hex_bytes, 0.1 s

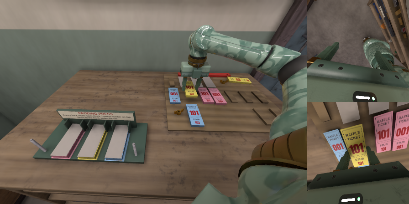R 174 317 458, 1 100 0, 100 -1 -4, 49. L -436 327 -175, 0 100 0, 80 0 60, 110. Base. Head -37 41. Camera 385, 0 66 75, 100 0 0

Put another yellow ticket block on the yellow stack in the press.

7827597348008008009B5800800800800800800000800800800800800
